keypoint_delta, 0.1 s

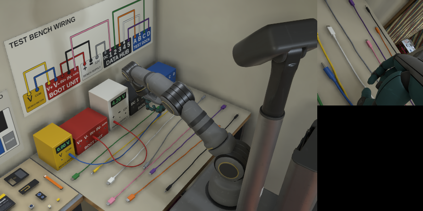R -4 929 1172, -9 99 9, 95 11 -28, 3, tips 15 28 90, 15 51 92, 5 36 62. Base. Camera 995, 1 61 80, 100 -2 0

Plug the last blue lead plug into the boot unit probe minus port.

R507516528498497514501500499t500500500i500500500m500500500 B500500500
